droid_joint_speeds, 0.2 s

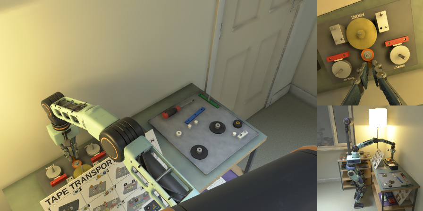R joints -5 66 4 45 -4 68 9, 709 75 86, 0 0 -100, 2 100 0, 12. Torso joints 374. Base. Camera -61 278 1056, 55 -46 -70, -65 -76 0

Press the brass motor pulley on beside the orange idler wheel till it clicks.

[0.00, 0.04, 0.00, -0.01, 0.00, -0.03, 0.00, 0.94, 0.000, 0.000, 0.000, 0.00]
